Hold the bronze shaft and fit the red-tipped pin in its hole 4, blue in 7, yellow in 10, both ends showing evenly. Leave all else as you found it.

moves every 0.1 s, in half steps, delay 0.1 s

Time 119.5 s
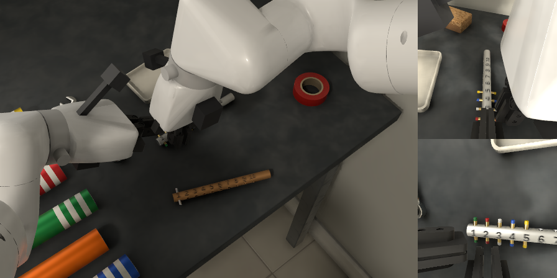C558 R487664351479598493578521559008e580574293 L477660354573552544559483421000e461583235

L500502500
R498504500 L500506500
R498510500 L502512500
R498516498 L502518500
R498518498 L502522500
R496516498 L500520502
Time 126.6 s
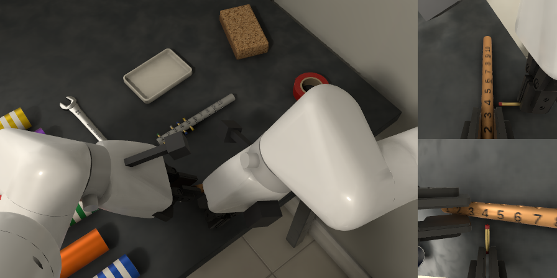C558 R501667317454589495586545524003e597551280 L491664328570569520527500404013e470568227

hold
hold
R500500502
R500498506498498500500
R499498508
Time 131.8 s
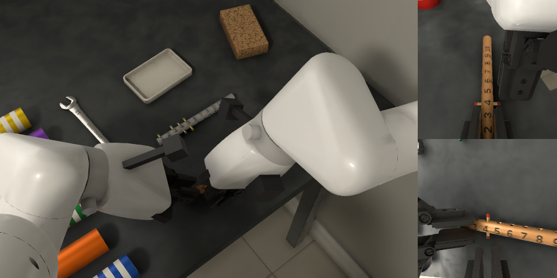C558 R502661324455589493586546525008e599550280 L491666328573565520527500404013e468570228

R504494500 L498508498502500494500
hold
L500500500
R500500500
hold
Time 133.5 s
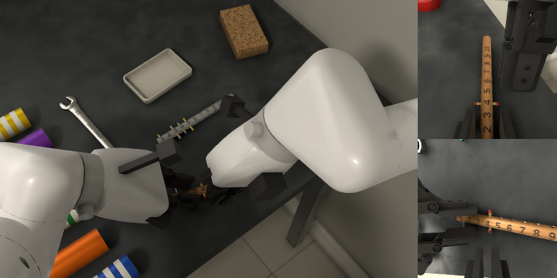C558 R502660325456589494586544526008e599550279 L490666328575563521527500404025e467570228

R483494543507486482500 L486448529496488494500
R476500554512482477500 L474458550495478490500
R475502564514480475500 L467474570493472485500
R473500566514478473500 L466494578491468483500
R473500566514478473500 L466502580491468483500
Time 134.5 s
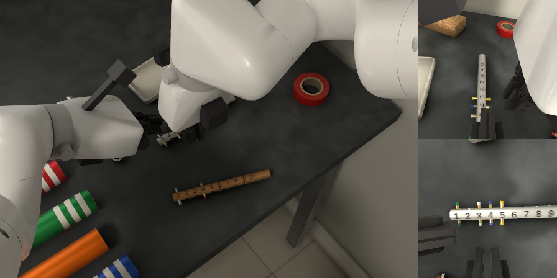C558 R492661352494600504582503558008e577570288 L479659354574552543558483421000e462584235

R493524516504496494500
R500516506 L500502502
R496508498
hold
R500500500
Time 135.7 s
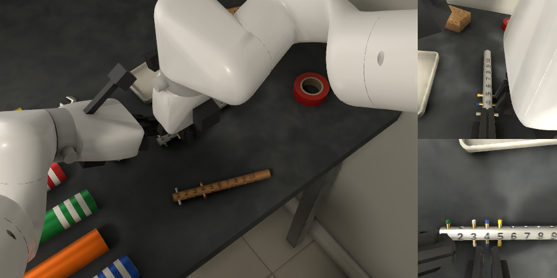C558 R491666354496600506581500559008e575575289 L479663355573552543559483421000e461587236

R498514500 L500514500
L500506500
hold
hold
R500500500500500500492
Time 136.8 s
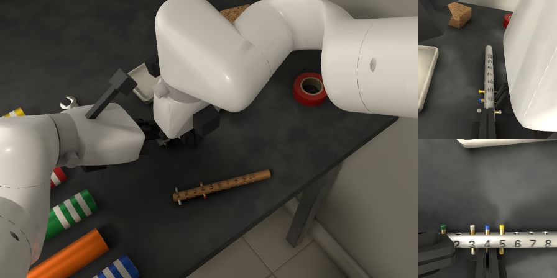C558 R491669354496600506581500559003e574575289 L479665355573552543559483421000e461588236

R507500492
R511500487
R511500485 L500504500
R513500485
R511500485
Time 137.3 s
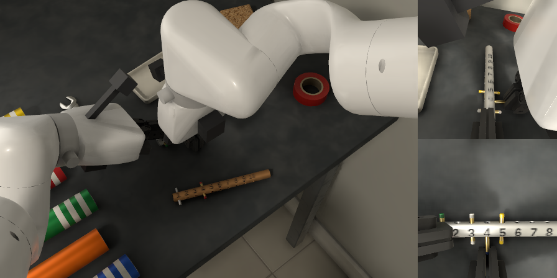C558 R493669351496600506581500559003e576572288 L479665355573552543559483421000e461588236

R511500487
R509500487
R507500492
hold
hold
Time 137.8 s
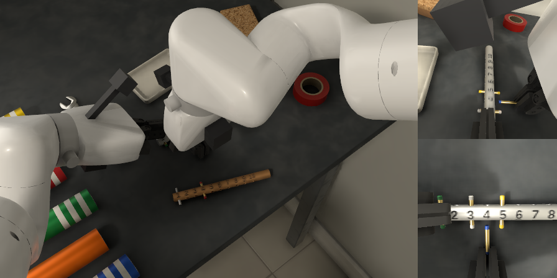C558 R495669349496600506581500559003e578569287 L479665355573552543559483421000e461588236

hold
hold
R500500498
hold
R502496498
R502490498 L500502500
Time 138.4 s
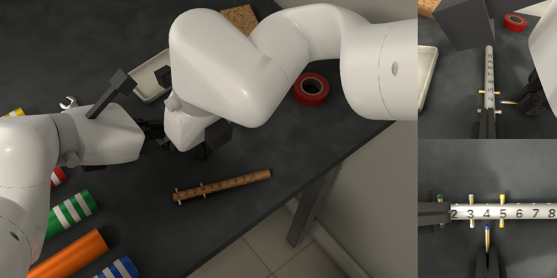C558 R495669349496600506581500559003e578569287 L479665355573552543559483421000e461588236

R502480498 L500490498
R500470496 L502472496500502500500
R509460485498506504500 L507452486502506504500
R518456469495512508500 L514444473503512510526
R534470448493518512500 L524466452503520516500
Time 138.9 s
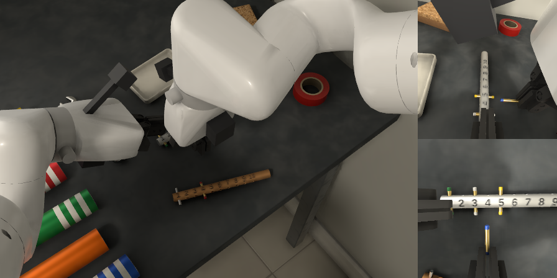C558 R497661345494600505583502556003e581563284 L480657352574554541556485419000e462581234

R539486431493524514500 L531488438502526520500
R546500419491528515500 L533502430502530520500
R546500421491528515500 L533498430502530520500
R545498429491526515500 L531502432502530522500e530458476
R539504431491522513500 L531506436502528520500e532464478
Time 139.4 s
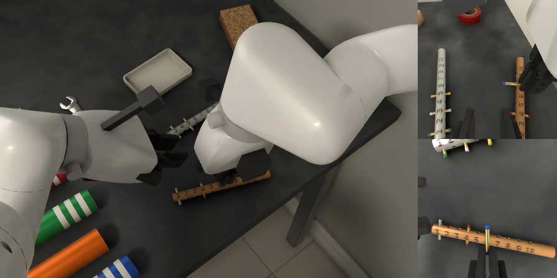C558 R507659327482598501592516536003e593549274 L487656336571565526538496408026e468569228

R532508446495518512500 L526514452503522516500
R525516462495514508500 L515526467501516510500
R514520479498508504500 L507530482500508506500
R503518490 L505526492
R498510498
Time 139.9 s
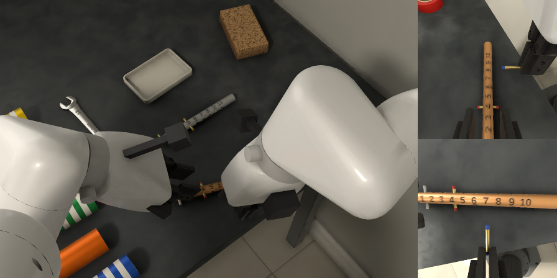C558 R512662319476597501594523526003e597545269 L491661328568571519527500404026e471566226

hold
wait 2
L500500500
R498504500 L500504500
R498510502 L500510500
R496516504 L502518500
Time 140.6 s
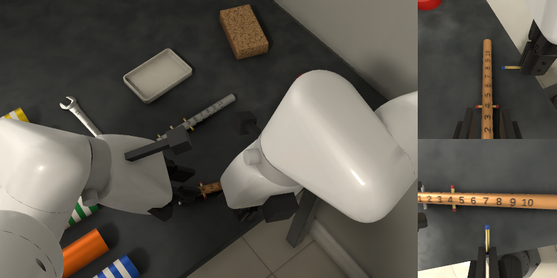C558 R512663319476597501594523526003e596546270 L491662328568571519527500404026e471567227

R495518508500498502500 L500522502
R493518508 L500522500
R496518506 L500520500
R496510504 L502512500
hold
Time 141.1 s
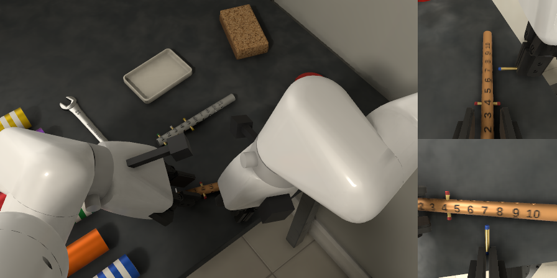C558 R511668320475597500593524527003e594548273 L491667328568571519527500404026e471569228

hold
hold
L500502500500500500474
hold
hold
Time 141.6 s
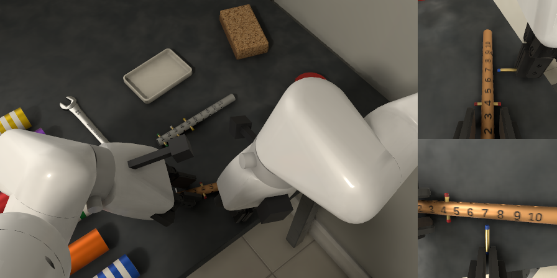C558 R511668320475597500593524527003e594548273 L491668328568571519527500404013e471569228

hold
L500500500
hold
L500498500500500502500
L500494500498500506500
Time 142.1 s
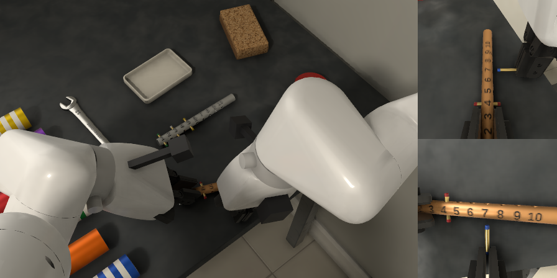C558 R511668320475597500593524527003e594548273 L491668328568571519527500404013e471569228

L502490500497500508500
L502486502497500508500
L502488502500500506500
L500494500500500504500
L500496500
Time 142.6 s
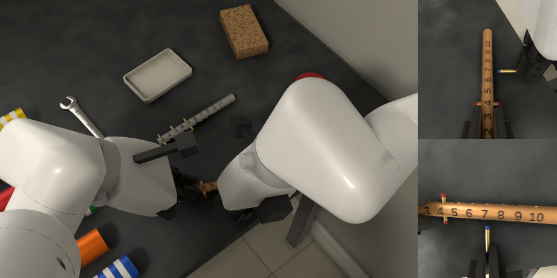C558 R511668320475597500593524527003e594548273 L491665329564575518527500404013e473567227

hold
hold
R500500502
R500498504
R498498504498498500500
R498498504
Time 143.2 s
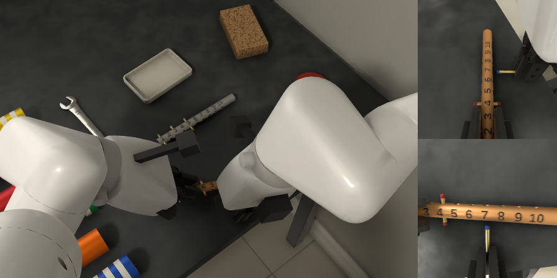C558 R511668321475597500593524527003e594548273 L491665328564575518527500404013e473567227

R498500504
R498500504
R500500506
R500500506
R500500506
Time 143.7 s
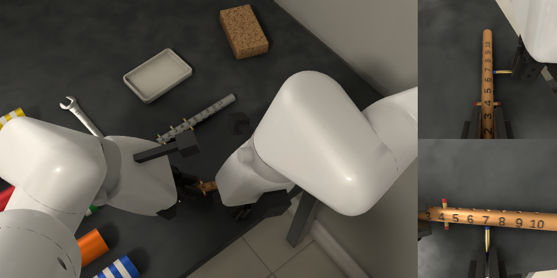C558 R510668322476597499593524528003e594549274 L491665328564575518527500404013e473567227

R498500506
R498500506
R497502508
hold
R500500502
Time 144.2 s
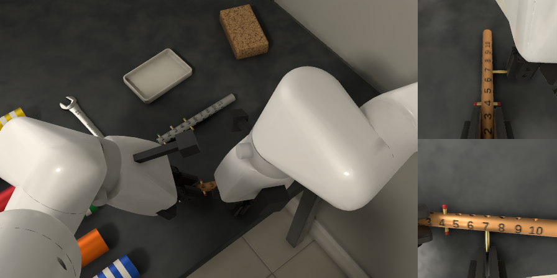C558 R510668323475597499593524528003e593549275 L491665328564575518527500404013e473567227

hold
hold
R498500506
R497500510
R495500514
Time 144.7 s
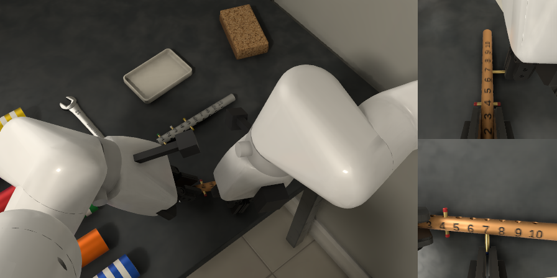C558 R509668324475597499593524528003e593550275 L491665328564575518527500404013e473567227

R497500512
R497500514
R497500512
hold
hold
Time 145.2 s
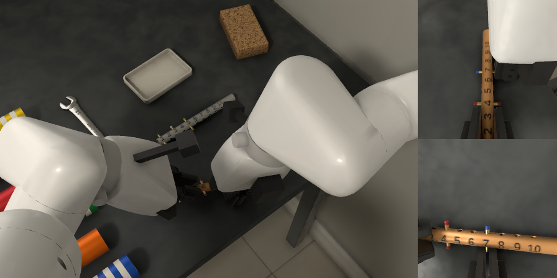C558 R509668327476597499593524528003e593551277 L491665328564575518527500404013e473567227

hold
R500500500500500500510
hold
hold
hold
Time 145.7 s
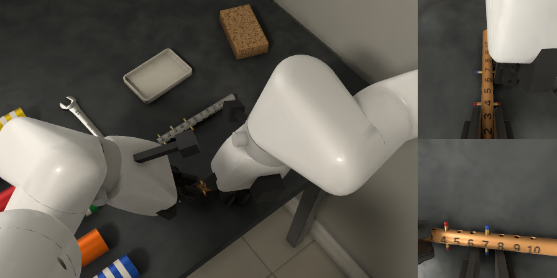C558 R509668327476597499593524528016e593551277 L491665328564575518527500404013e473567227

hold
R500500500500500500492
hold
hold
hold
hold
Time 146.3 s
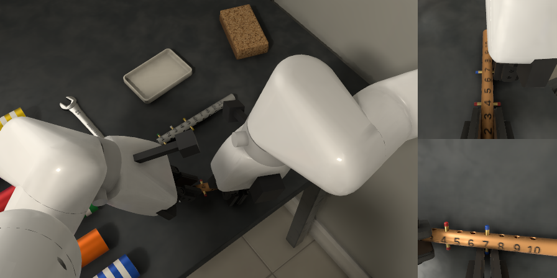C558 R509668327476597499593524528006e593551277 L491665328564575518527500404013e473567227

R502494498
R504486498
R506478496 L500502500500500498500
R506476496 L498506500500500496500
R506480496 L498510498502500494500
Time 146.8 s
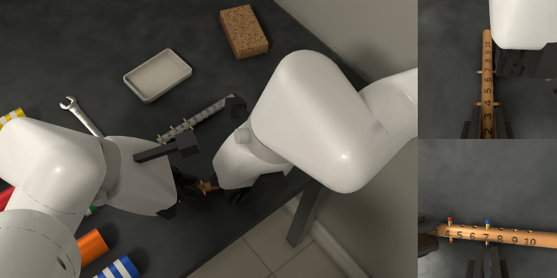C558 R510664326475597499593524528006e594549275 L491666328565574518527500404013e472568227

R504482498 L498510500503500492500
R504490498 L500508500503500492500
R500492498
R500498498
L500500500
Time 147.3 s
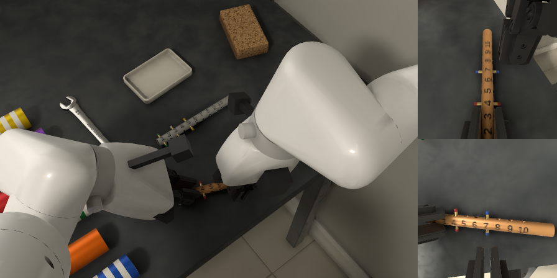C558 R511662326475597499593524528006e596548273 L491668328568571519527500404013e471569228

hold
hold
L500502500500500500512
hold
hold
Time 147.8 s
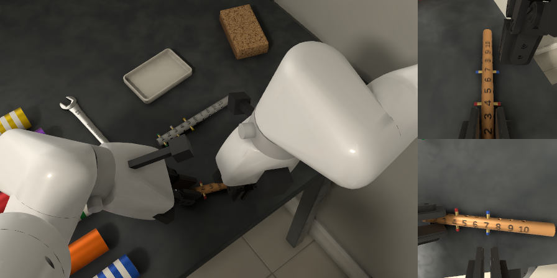C558 R511662326475597499593524528006e596548273 L491668329568571519527500404025e471569228

hold
R500498500 L500498498
R498494506502498498500 L500482498
R493488514502496496500 L498464504500498498474
R481488533504490494500 L492450525500492494500
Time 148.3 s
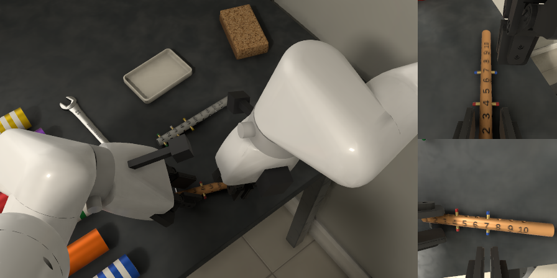C558 R510660327476597500593523529006e595548273 L491664328568570520527500404025e471568227

R472496548505484490500 L482454547497482488500
R465500566507480486500 L477470566495474482500
R459500571507478484500 L472486576496470478500
R454500575509476485500 L472496582496468476500
R458502575509476485500 L470500582496468476500
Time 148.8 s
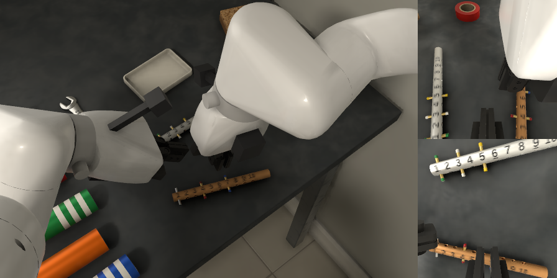C558 R501660343487599502588511546006e586557282 L486658344572561532546491412000e466575232

R461502567507478486500 L475500572498472478500
R465502562507480488500 L480504559499476482500
R475512544505486490500 L487510537501484488500
R484520527504490494500 L495514520500492494500
R491522513 L498512506500496498500e506512504
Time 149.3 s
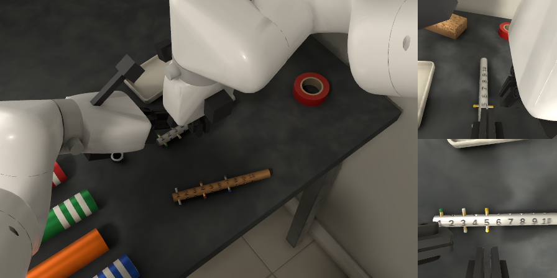C558 R494662355496600505581501559006e577571289 L482659356574553542558483421000e462586236

R498518506
R500508502 L502500500
hold
hold
hold
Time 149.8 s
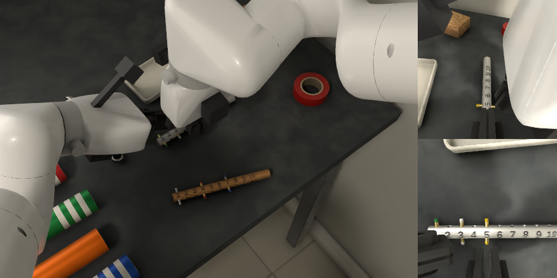C558 R494665356496600505581500559006e576573289 L481660357573552543559482421000e463587236

R500500500
R500502500 L500502500
R500508500 L500508502
R500512500 L502516502500502500500
R500518500 L502522500
R500518500 L500520500
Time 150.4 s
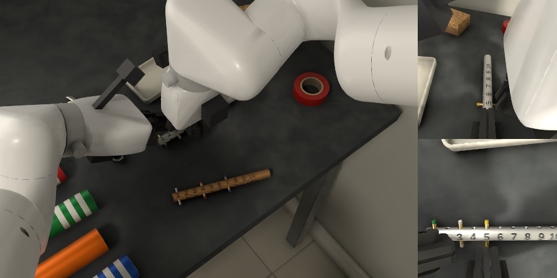C558 R494667356496600505581500559006e576574290 L482663357574552543558482421000e463589237

R500516500 L498516500
R500510500 L500510500
hold
hold
R500502500500500500494
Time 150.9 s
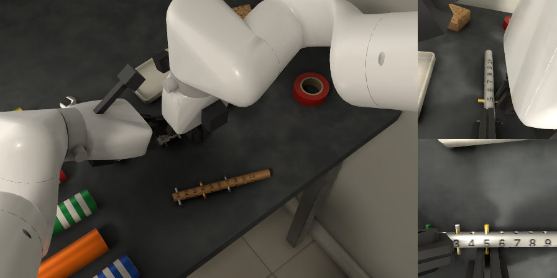C558 R494669356496600506581500559006e576574290 L481665357574552543558483421000e462590237

hold
hold
hold
hold
hold
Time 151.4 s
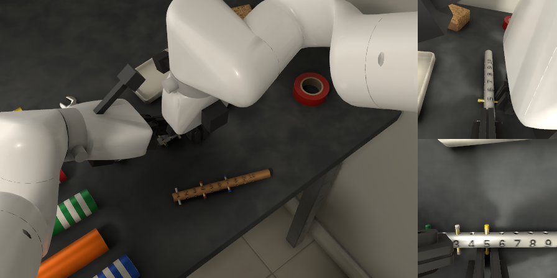C558 R494669356496600505581500559004e576575290 L481665357574552543558483421000e462590237

hold
hold
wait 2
R502500496
R507500492
R509500487
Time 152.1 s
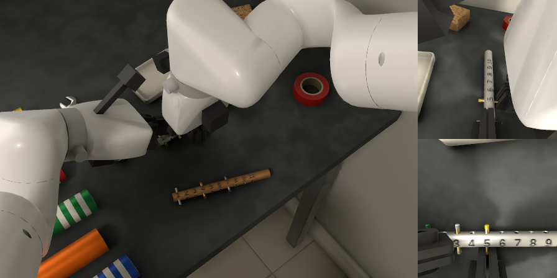C558 R494669355496600506581500559003e576574290 L481665357574552543558483421000e462590237

R511500485
R513500485
R513500485
R511500485
R509500487
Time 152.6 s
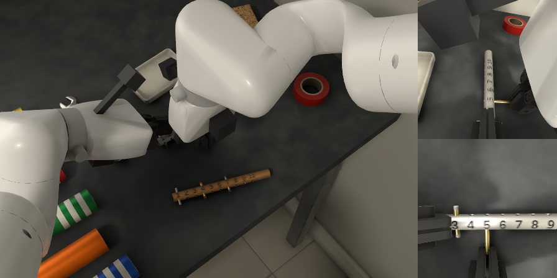C558 R497669352496600506581500559003e578569288 L481665357574552543558483421000e462590237

R505500492
hold
R502500500
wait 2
R500500498
hold
R500494498
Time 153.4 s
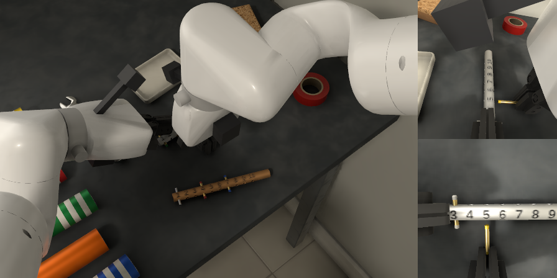C558 R498669351496600505581500559003e579568287 L481665357574552543558483421000e462590237

R502488498 L500502500
R500478498 L500490500
R502470496500502500500 L502474498
R511462485500506500500 L507452486502506504500
R524456468500512500500 L516444471503512510526
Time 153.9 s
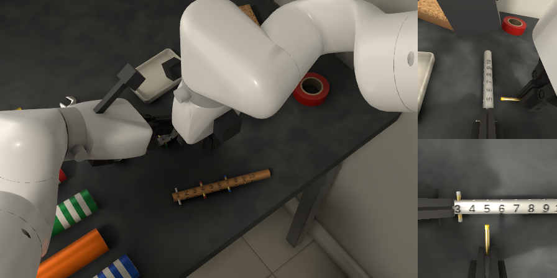C558 R498665350496600506581500558003e581564285 L482662356574552543558482421000e463586236

R542468447500518500500 L526464448503520516500
R555488432498524498500 L531490434502526520500
R564502423498528498500 L532502426502528522500
R560500422500528500500 L533498428504530522500
R558500426500526500500 L533500430502528520500
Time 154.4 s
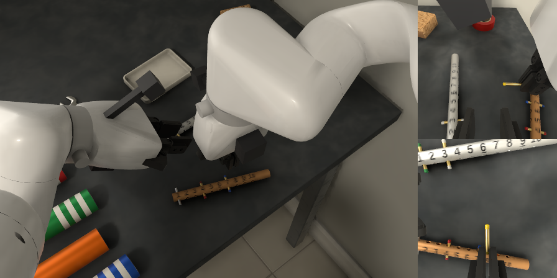C558 R510659335497600506591500542003e589551274 L488656342572562531544493411026e468571229

R553504432500522500500 L531506434503528518500e530462476
R542512447500518498500 L524516450501522516500
R529522464498512498500 L517526465501516512500
R511524483498506500500 L505532482
R507522492 L500526494
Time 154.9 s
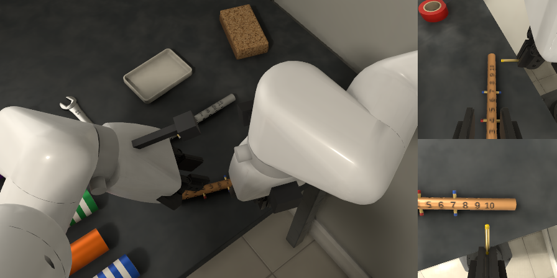C558 R520662321499600507596500528003e594545267 L494660329568571520528500404026e472566226

R500512500 L504512502
L502506500
hold
hold
hold
